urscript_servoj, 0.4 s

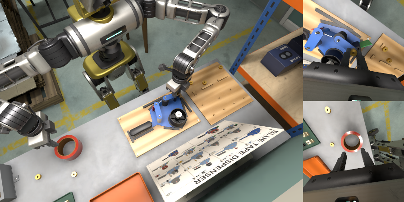R joints 112 103 -97 129 -84 105 -46, 264 -406 1005, 0 0 -100, -96 29 0, 44. L joints 87 39 -88 115 88 -90 83, 383 116 939, -1 -2 -100, -13 99 -2, 20. Torso joints 403. Base. Camera 653 -209 1659, -38 26 -89, 61 79 -3
servoj([1.9617, 1.7900, -1.6844, 2.2559, -1.4658, 1.8307, -0.7944]) # right
rq_move(153) # right
servoj([1.5165, 0.6823, -1.5395, 2.0021, 1.5441, -1.5654, 1.4455]) # left
rq_move(209) # left
set_torso([0.403])
set_base([0.000, 0.000, 0.0000])

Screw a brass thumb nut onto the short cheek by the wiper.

servoj([1.9620, 1.7897, -1.6836, 2.2558, -1.4650, 1.8316, -0.7940]) # right
servoj([1.5280, 0.6808, -1.5520, 2.0032, 1.5477, -1.5583, 0.5133]) # left
rq_move(223) # left
set_base([0.000, 0.000, -0.0001])
